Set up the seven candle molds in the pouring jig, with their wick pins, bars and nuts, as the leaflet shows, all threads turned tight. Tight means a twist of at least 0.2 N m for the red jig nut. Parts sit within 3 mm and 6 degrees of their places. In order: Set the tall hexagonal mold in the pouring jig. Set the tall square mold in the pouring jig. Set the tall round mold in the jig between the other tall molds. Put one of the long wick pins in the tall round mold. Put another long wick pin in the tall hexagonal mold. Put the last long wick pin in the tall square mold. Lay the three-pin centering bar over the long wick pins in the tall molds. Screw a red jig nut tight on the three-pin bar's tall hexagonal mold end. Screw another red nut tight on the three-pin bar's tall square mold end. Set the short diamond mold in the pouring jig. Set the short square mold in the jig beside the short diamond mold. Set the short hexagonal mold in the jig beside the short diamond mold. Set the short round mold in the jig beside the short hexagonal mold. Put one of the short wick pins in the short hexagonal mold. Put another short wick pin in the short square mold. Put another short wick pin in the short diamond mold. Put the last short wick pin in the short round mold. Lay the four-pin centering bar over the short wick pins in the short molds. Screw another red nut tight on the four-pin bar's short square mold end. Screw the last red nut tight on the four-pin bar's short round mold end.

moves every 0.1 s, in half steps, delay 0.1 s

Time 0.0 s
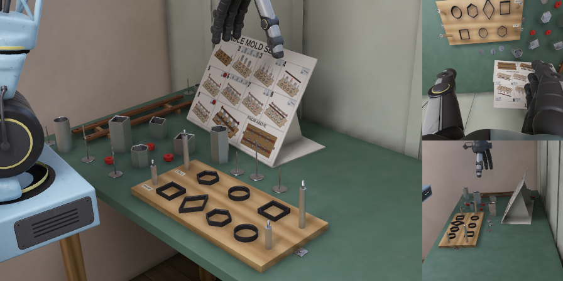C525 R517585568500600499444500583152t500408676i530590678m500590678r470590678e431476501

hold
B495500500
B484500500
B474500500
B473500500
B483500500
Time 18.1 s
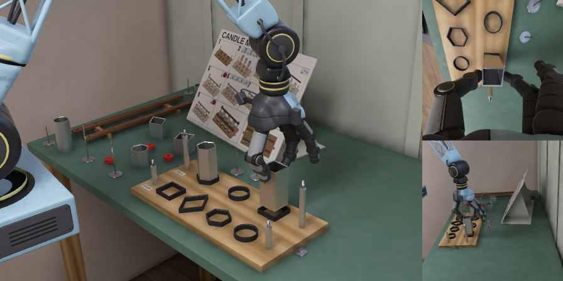C525 R525643522501600502575498566038t500468675i530595676m500529678r470595676e448487502

hold
R499510499
R499522499
R500528497e518512513
R501524499
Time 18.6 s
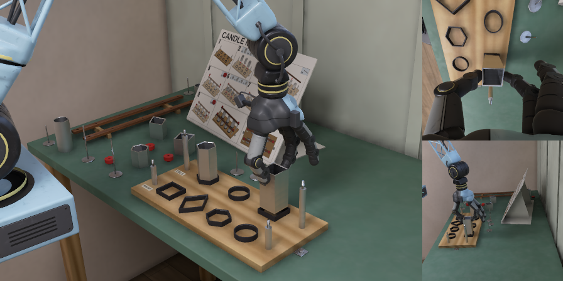C525 R525645522502600502575497566038t500468675i530595676m500529678r470595676e449488503

R499514501
hold
hold
R500500500
Rt500515496m500478493
Rt500505499m500492498
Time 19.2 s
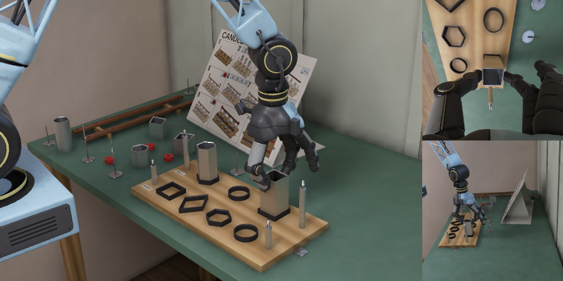C525 R525648522502600502575497566038t500468675i530595676m500529678r470595676e451489504

Rt500499500m500500501
Rm500501500
R500502500t500499500
Rm500500499
Rt500497500m500502500
Rt500495500i500510495m500505500r500510495
Rt500495500i500517491m500505500r500517491
Rt500497500i500517490r500517490
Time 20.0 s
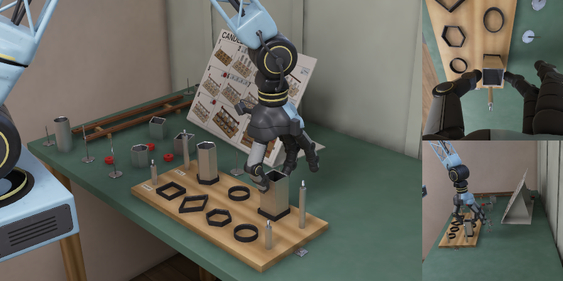C525 R525648522502600502575497566046t500464676i530597675m500533678r470597675e451489504

R499482501t500499500i500516489m500501500r500516489
R497458503i500513491r500513491
R473444521i500509493r500509493
R436450546i500506495r500506495
R409464570
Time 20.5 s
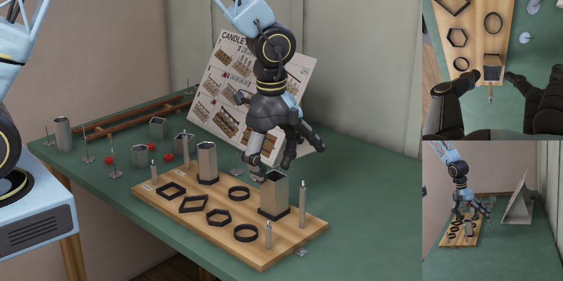C525 R523641524502600503575497566052t500461676i530623659m500536678r470623659e446486503

R397480578i500503497r500503497
R394490581
R394494581500502503500
R392492581i500503497r500503497
R392492581i500503497r500503497
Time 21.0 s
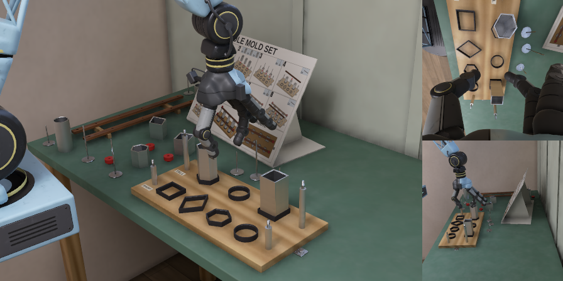C525 R497635544503600502575497566052t500461676i530619662m500536678r470619662e428479506

R392492581i500503497r500503497
R393492582501502501500i500506494r500506494
R393494582
R393496582
R393502579
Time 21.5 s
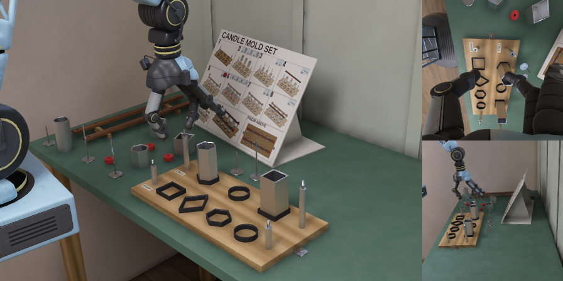C525 R469634565503600502576497565052t500461676i530618663m500536678r470618663e415477508

R393506579
R394508581
R393508582
R393508582500502500500
R392508581
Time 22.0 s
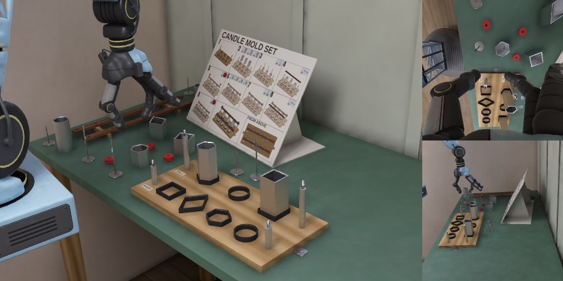C525 R441635586503600502576497565052t500461676i530619662m500536678r470619662e407478516

R392508581
R394508581
R394510581501500501500e465522553
R392512581e460524556
R393516579e461528558
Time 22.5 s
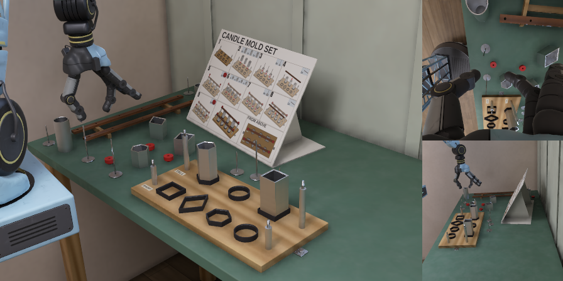C525 R413637608503600502577496564052t500461676i530619662m500536678r470619662e399482530

R397518578501502501500e463530559
R413516565e467528552
R433512549e474522536
R461506529e486512520
R486502511e496504507
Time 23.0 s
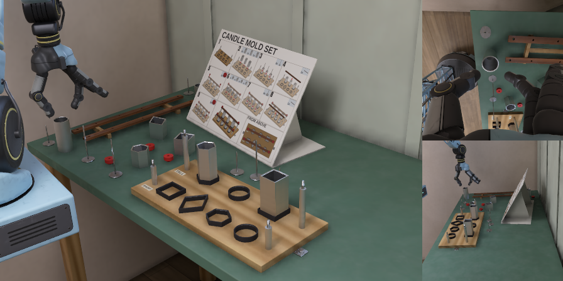C525 R388641626503600501578497563052t500461676i530619662m500536678r470619662e389489544

Re500498500
hold
hold
hold
R501510499
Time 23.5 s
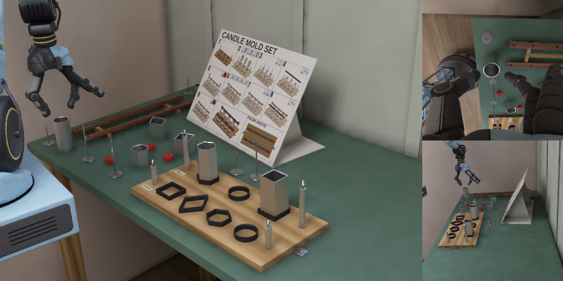C525 R386642628503600502578497563052t500461676i530619662m500536678r470619662e388490545

R501522496
R503536494
R501542496
R501538499
R501528499
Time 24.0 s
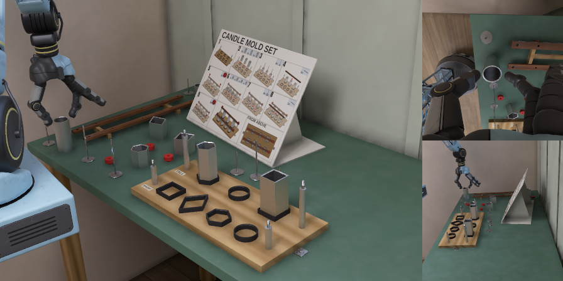C525 R387649627503600502578497563052t500461676i530619662m500536678r470619662e388492548

R501514499
R499504499
hold
hold
Rt500502500m500498500
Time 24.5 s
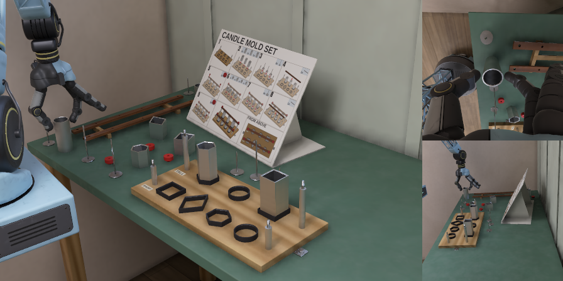C525 R386652627503600502578497563052t500461676i530619662m500536678r470619662e388494551

Rt500505500m500495500
hold
Rt500505500m500495500
Rt500505500m500495500
Rt500501500m500499500
Rt500507498i500504496m500488497r500504496
Rt500515496i500501499m500476492r500501499
Rt500521493i500497503m500468488r500497503
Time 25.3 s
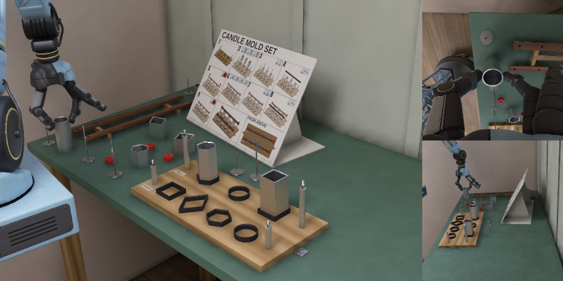C525 R386652627503600502578497563041t500467676i530619662m500531678r470619662e388494551

Ri500495504r500495504
Rt500522493i500494504m500469488r500494504
Ri500494504r500494504
Rt500521493i500495503r500495503
R501494499i500494504r500494504
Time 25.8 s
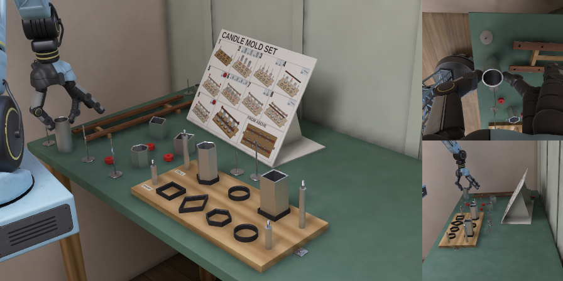C525 R386652627503600502578497563038t500468675i530610668m500529678r470610668e388494551

R506474497i500494504m500470489r500494504
R511448492
R527418479
R546398467
R558388460
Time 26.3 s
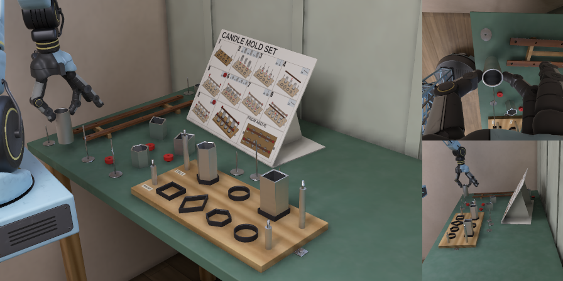C525 R389643625503600502578496563038t500468675i530603673m500529678r470603673e390489543

R564394454
R578418446
R594444436
R604470429
R608488425
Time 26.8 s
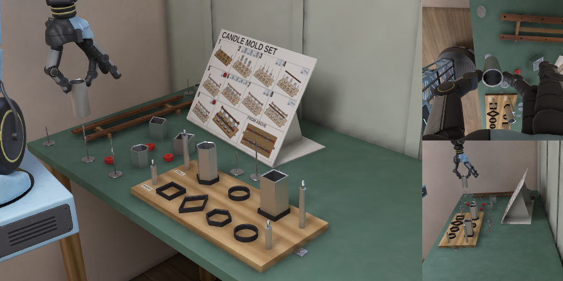C525 R408619612503600503578496563038t500468675i530603673m500529678r470603673e396478520

R610496424
R610498424
R610496424
R608496425
R608496425
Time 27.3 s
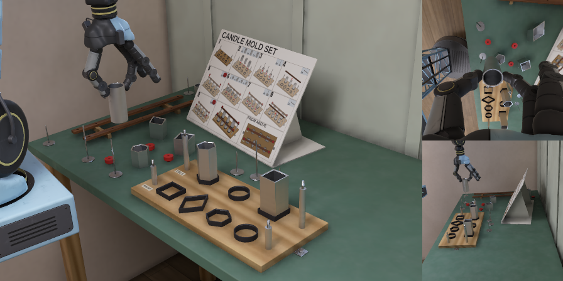C525 R436617592502600502578497563038t500468675i530603673m500529678r470603673e401474507

R610496424
R610498424
R610498424
R608498425
R608498425
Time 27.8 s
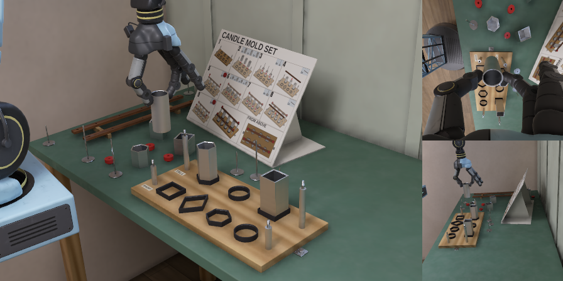C525 R465617572502600502578497563038t500468675i530603673m500529678r470603673e406474501

R610500424
R608506425
R598532432
R586564442e560524542
R570590454
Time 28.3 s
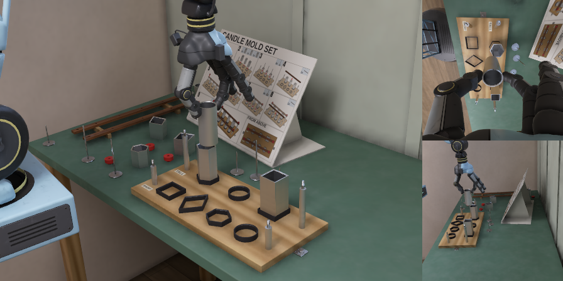C525 R493619552501600502578497563038t500468675i530603673m500529678r470603673e417476503

R556600463
R539586471
R527562482
R511530492
hold
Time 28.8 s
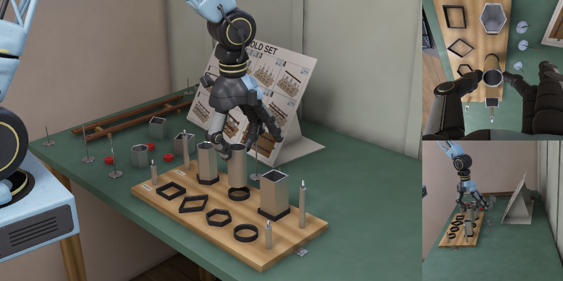C525 R506641543501600502578498563038t500468675i530603673m500529678r470603673e434484514

hold
hold
R499512501
R499522501
R499528501
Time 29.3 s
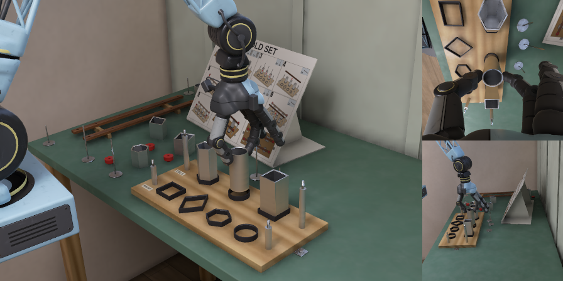C525 R506643543502600502578497563038t500468675i530603673m500529678r470603673e436485514

R499526501
hold
R500504500
R500500500
hold
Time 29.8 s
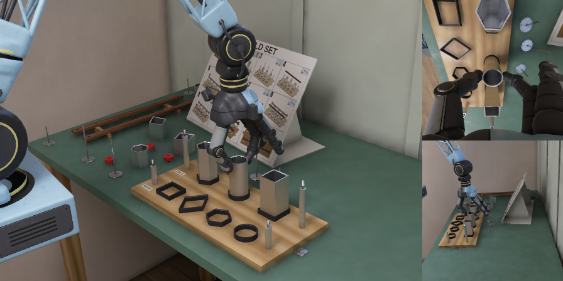C525 R506648543502600502578497563038t500468675i530603673m500529678r470603673e439487516

Rt500515496m500477493
Rt500505499m500492498
R500502500t500499500m500500501
Rm500501500
Rt500499500
Rm500500499
Rt500497500m500502500
Rt500495500i500507495m500505500r500507495
Rt500494500i500511492m500505500r500511492
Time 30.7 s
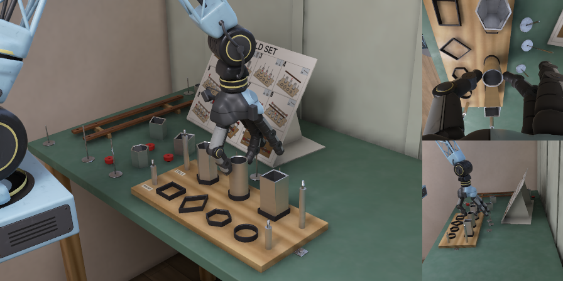C525 R506648543502600502578497563044t500465676i530603673m500532678r470603673e439487516

R500498500t500498500i500516488m500503500r500512492
R500492500i500514489r500514489
R500482500i500510492r500511491
R500472500i500506495r500505495
R500466500r500505496
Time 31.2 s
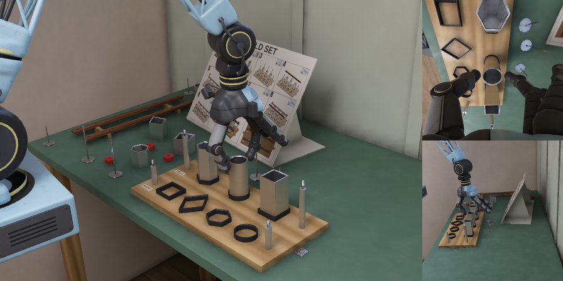C525 R506646543502600502578497563051t500462676i530622659m500536678r470619662e438486516

R500474500
Ri500501499
Rr500504496
hold
R500498500m500499500
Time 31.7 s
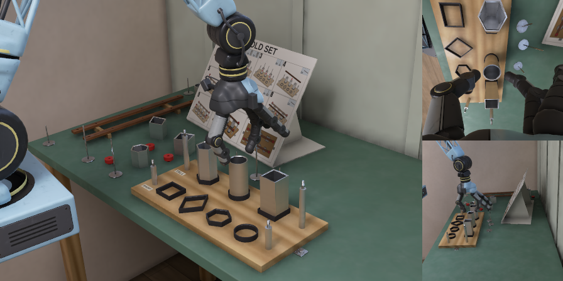C525 R506642543502600502578497563051t500462676i530624657m500536678r470622660e435484514

R504486510500506500500t500504500m500495500
R510472524501512499500t500508500m500492500
R522470551503526497500t500511500m500490500
R536478580503542494500t500512500m500489500
R544496597503550494500t500512500m500489500
